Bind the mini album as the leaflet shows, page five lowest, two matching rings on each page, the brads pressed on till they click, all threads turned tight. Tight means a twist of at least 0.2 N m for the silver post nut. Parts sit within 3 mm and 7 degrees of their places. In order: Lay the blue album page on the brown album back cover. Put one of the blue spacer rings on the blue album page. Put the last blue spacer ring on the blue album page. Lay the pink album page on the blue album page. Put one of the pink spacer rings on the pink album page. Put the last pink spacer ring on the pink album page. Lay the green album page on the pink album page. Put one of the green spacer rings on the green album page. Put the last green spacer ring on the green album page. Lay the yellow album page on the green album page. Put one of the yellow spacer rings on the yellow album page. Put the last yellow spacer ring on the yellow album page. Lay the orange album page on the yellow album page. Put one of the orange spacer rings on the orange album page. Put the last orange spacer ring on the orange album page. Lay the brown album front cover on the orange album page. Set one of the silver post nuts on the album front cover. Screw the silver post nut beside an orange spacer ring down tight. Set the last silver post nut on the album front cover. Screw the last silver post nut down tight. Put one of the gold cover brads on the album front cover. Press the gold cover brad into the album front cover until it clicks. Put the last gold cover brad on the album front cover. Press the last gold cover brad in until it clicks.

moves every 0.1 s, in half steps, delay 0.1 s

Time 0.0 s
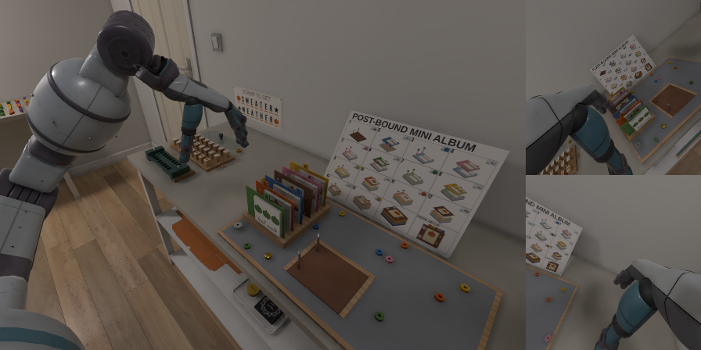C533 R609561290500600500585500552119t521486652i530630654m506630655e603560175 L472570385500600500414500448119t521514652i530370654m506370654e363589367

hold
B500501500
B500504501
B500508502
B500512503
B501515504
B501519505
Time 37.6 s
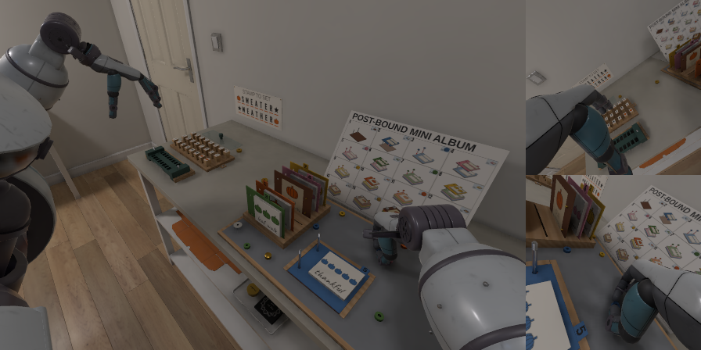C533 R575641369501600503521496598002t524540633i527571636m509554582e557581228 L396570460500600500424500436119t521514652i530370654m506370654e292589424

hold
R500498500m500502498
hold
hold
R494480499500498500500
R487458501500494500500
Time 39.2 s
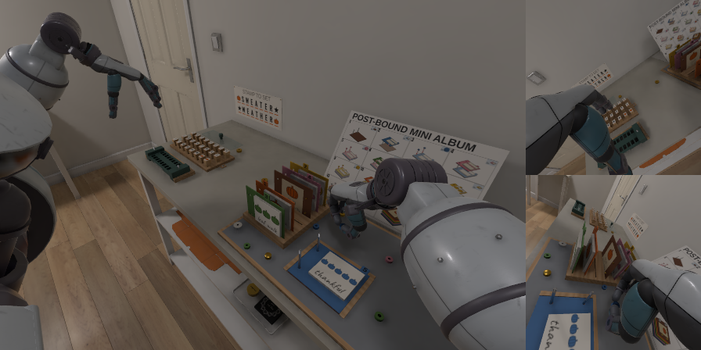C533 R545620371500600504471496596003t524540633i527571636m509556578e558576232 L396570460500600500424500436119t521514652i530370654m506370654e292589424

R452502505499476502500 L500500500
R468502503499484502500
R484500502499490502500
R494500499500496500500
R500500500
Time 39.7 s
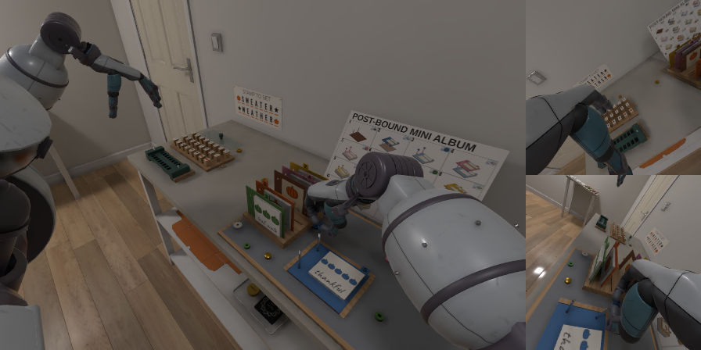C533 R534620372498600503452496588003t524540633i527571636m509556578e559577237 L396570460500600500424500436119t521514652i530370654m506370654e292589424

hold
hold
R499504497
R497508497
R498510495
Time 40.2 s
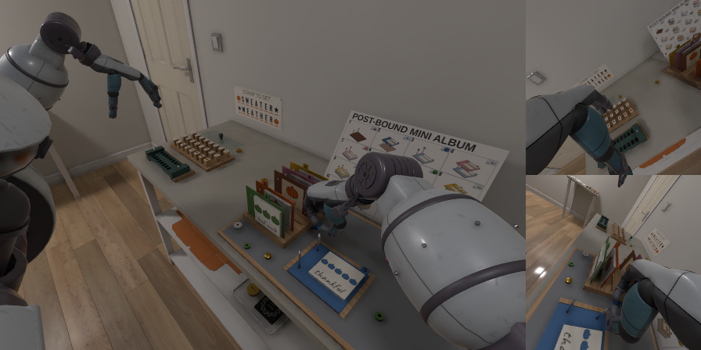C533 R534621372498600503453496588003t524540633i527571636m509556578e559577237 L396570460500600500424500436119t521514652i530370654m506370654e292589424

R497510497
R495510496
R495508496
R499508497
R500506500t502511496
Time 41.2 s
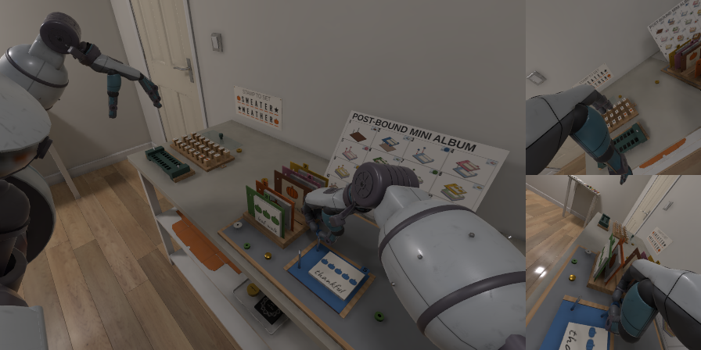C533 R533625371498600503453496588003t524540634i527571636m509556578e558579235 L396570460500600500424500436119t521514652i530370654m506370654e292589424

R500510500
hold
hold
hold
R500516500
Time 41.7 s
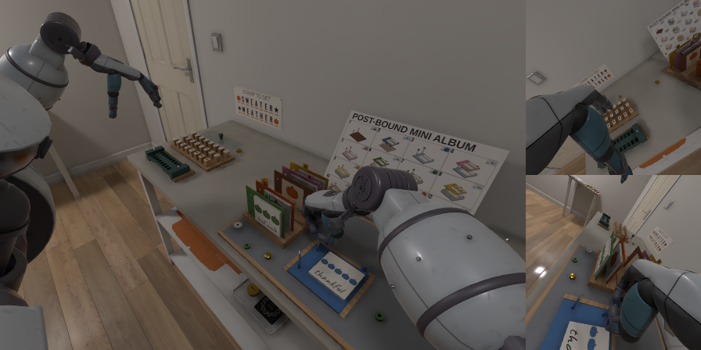C533 R533626371498600503453496588003t524540634i527571636m509556578e558579235 L396570460500600500424500436119t521514652i530370654m506370654e292589424

R500534500
R500552500
R502558501
R502552501
R500542500e499512502
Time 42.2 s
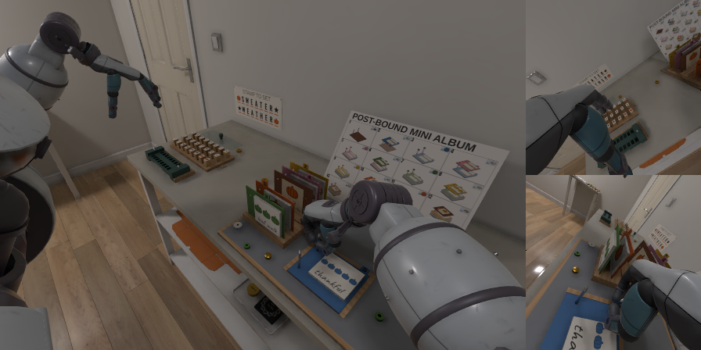C533 R533636371498600504453496588001t526542632i527571636m509556578e558584235 L396570460500600500424500436119t521514652i530370654m506370654e292589424

R500530500e500504500
hold
hold
R502500501500500500500
hold
hold
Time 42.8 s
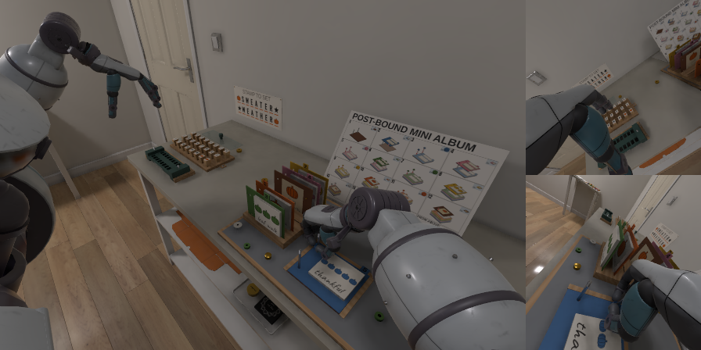C533 R533638371498600503453496588001t527542633i527571636m509556578e558584235 L396570460500600500424500436119t521514652i530370654m506370654e292589424

R500502500
R500500500500500500500
Rt499508497i503489493
hold
hold
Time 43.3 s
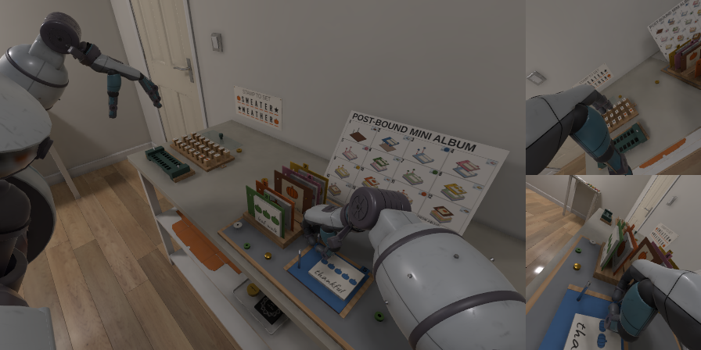C533 R533638371497600503453496588001t526542633i528571636m509556578e558584235 L396570460500600500424500436119t521514652i530370654m506370654e292589424

Rt499506498i501492495
Rt500502500i500498499
Rt500499500i499500500
Ri499501500
Rt500499500i499502500
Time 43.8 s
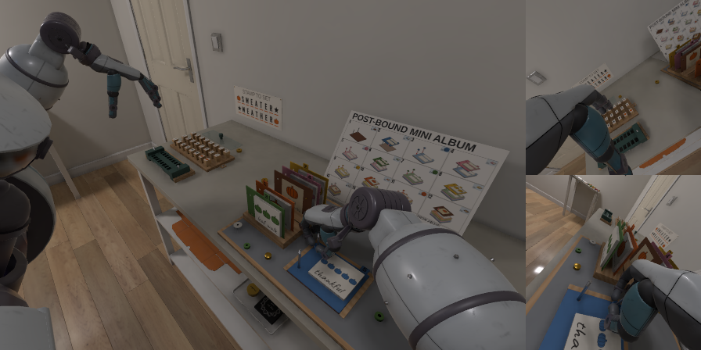C533 R533638371498600504453496588003t527541633i528572636m509556578e558584235 L396570460500600500424500436119t521514652i530370654m506370654e292589424

Rt500499500
Rt500496500i500504500
Rt499494500i499507499m500500503
Rt498495500i499506499m500498509
Rt498498500i499503499m500496511
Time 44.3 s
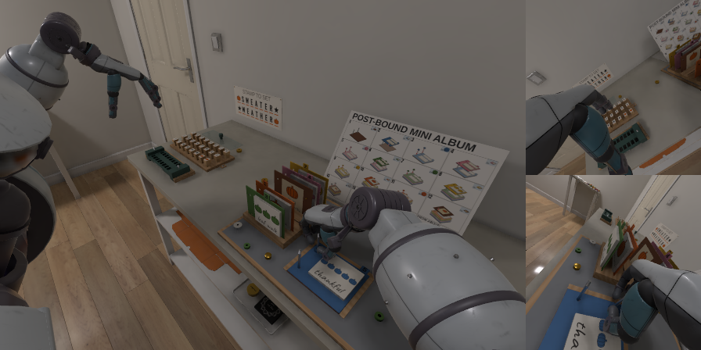C533 R533638371498600503453496588011t526535633i527578635m509556581e558584235 L396570460500600500424500436119t521514652i530370654m506370654e292589424

Rt498502500m499500510
Rt499503500m499502510
Rm499501509
Rm500500503
Rm500499498
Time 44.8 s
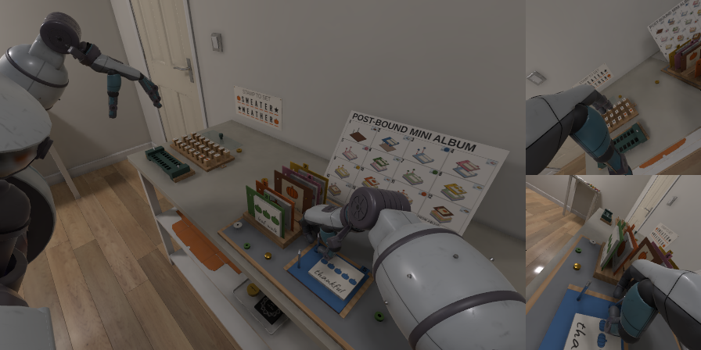C533 R533638371498600504453496588009t524538633i527579635m508555596e558584235 L396570460500600500424500436119t521514652i530370654m506370654e292589424

R500498500t500497500i499503500m501499497
R500486500t500496500i499504500m500500498
R500466500i499503500
R500438500
R502424501498504499500e504464502
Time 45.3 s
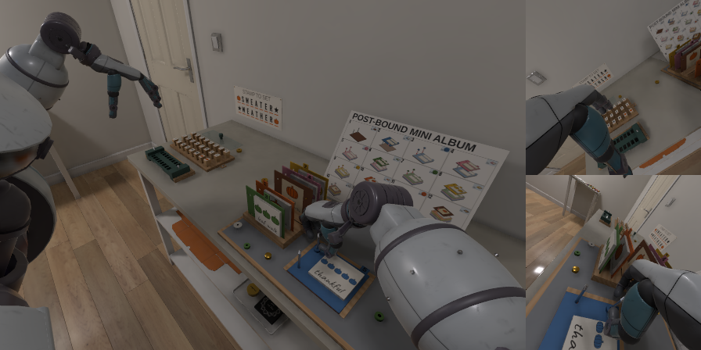C533 R533633371498600504453496588014t524534633i526582635m508554593e558583235 L396570460500600500424500436119t521514652i530370654m506370654e292589424

R509438509500516500500
R518466515499528502500
R523490517500534504500
R524496520501536503500
R522500519501538503500
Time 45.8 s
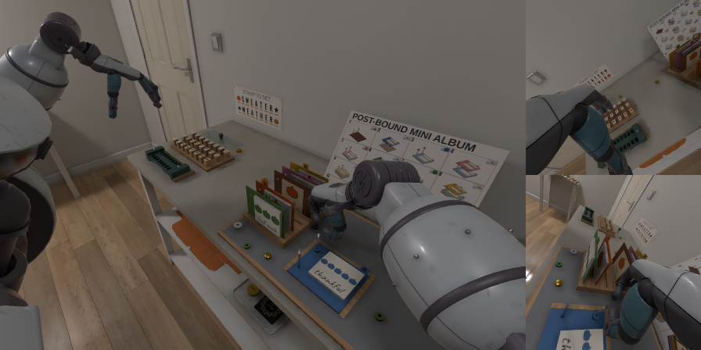C533 R537622374497600504472496596014t524534633i526582635m508554593e558577235 L396570460500600500424500436119t521514652i530370654m506370654e292589424

R518500519501538503500
R512500521501538503500e501488507
R508500521502538501500e502486510
R505500522502536501500e502492514
R504502521501536503500e503498519
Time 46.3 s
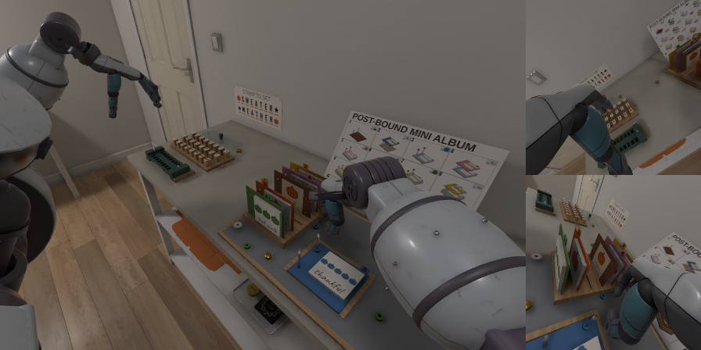C533 R541622379496600505506495600014t524534633i526582635m508554593e559574236 L396570460500600500424500436119t521514652i530370654m506370654e292589424

R504498521501538503500e503496523
R504500521501538503500e504498521
R504500521501538503500
R502502521501538503500
R504500521502536501500
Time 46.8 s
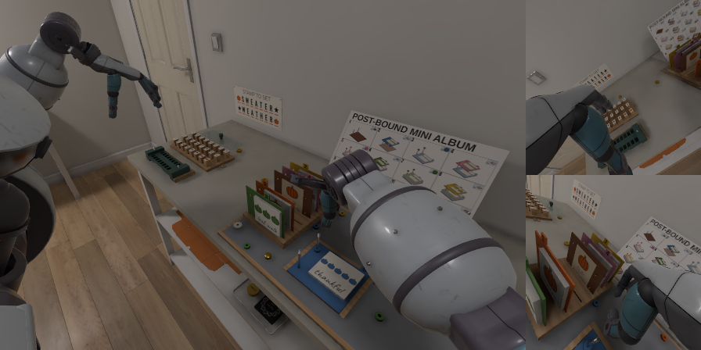C533 R542622385495600508542495590014t524534633i526582635m508554593e560574244 L396570460500600500424500436119t521514652i530370654m506370654e292589424

R501502522499536502500
R498510523499538502500e504500546
R492522523499536502500e503504547
R482544520500530500500e501518547
R473562516500522500500e498530543
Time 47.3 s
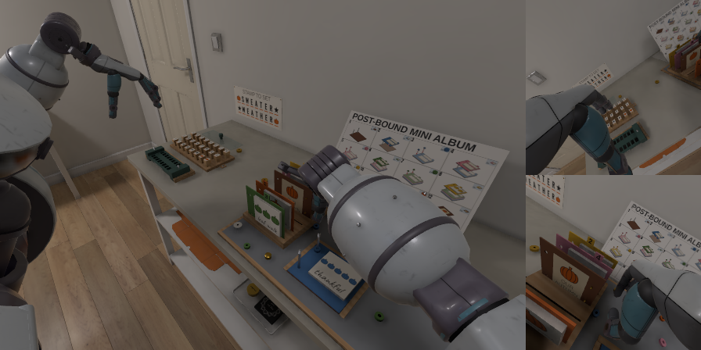C533 R540627391495599510568496573014t524534633i526582635m508554593e560576255 L396570460500600500424500436119t521514652i530370654m506370654e292589424

R475558513500516500500
R483538508500510500500
R490520502500504500500
R496508500
hold
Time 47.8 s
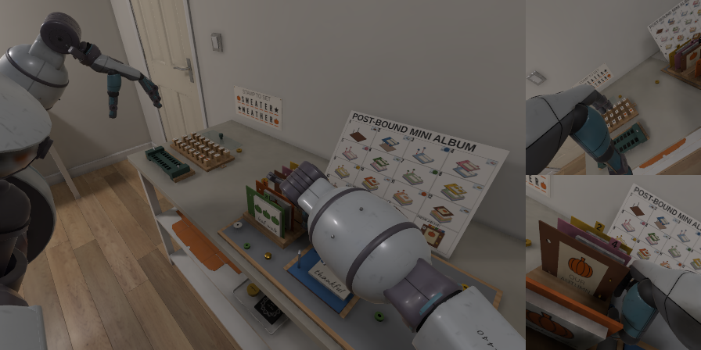C533 R536636393496599510574496567014t524534633i526582635m508554593e560581260 L396570460500600500424500436119t521514652i530370654m506370654e292589424

hold
R502500501
R504502500
R506506501
R506508501
R504510500
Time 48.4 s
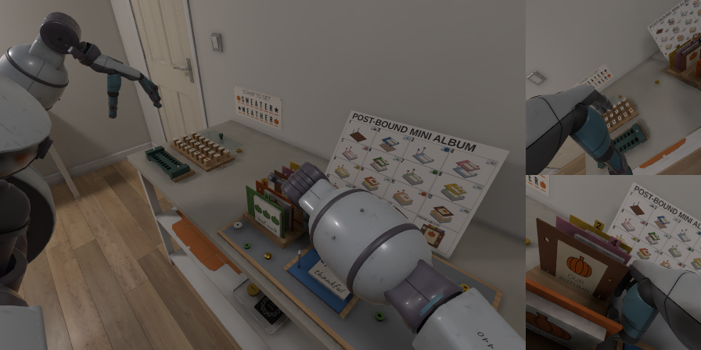C533 R538637393496599510574496567014t524534633i526582635m508554593e560582260 L396570460500600500424500436119t521514652i530370654m506370654e292589424

R503510499
R500510500
R500510500
R500512500
R500512500
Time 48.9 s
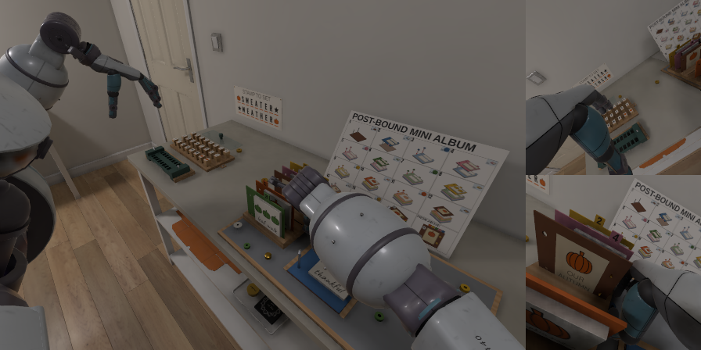C533 R538640393496599510574496567014t524534633i526582635m508554593e560583260 L396570460500600500424500436119t521514652i530370654m506370654e292589424

R500512500
R500510500
R500510500
hold
hold
